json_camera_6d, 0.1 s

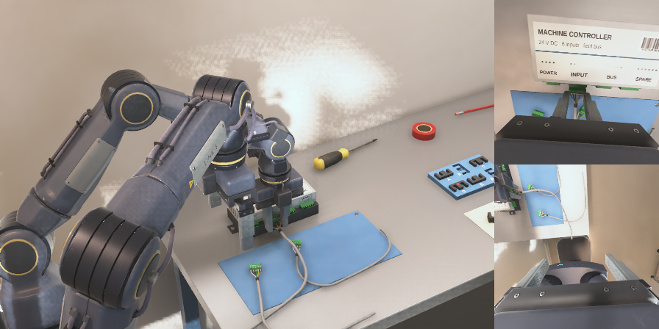R -27 90 1121, 4 81 58, 44 51 -74, 110. L 65 129 1532, 5 81 58, 90 -28 33, 27. Camera 1892, -5 -81 -58
{"right": {"position": [-0.027, 0.090, 1.121], "rotation": [0.895, -0.291, 0.338, 0.444, 0.508, -0.738], "gripper": 0.110}, "left": {"position": [0.065, 0.129, 1.532], "rotation": [-0.431, -0.507, 0.747, 0.901, -0.284, 0.327], "gripper": 0.027}}

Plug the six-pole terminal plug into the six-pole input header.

{"right": {"position": [-0.027, 0.090, 1.122], "rotation": [0.895, -0.291, 0.338, 0.444, 0.506, -0.739], "gripper": 0.110}, "left": {"position": [0.055, 0.119, 1.548], "rotation": [-0.440, -0.541, 0.716, 0.897, -0.290, 0.332], "gripper": 0.021}}
